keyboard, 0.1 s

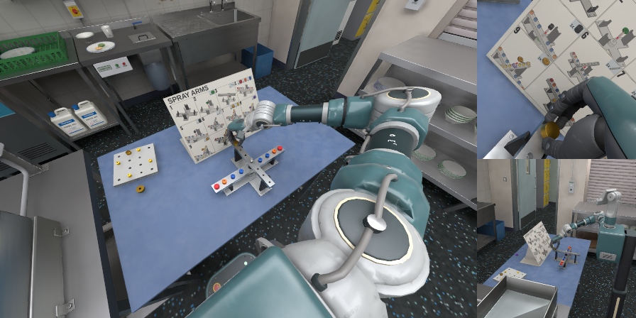R -12 532 472, -3 100 0, -77 -3 64, 16, tips 14 30 125, 24 61 126, 6 61 125, -10 43 56, -22 42 51. Base. Head -35 54. Camera 651, 0 81 58, 100 0 0

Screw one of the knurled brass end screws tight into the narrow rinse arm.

> x15 index -1 -2 -1
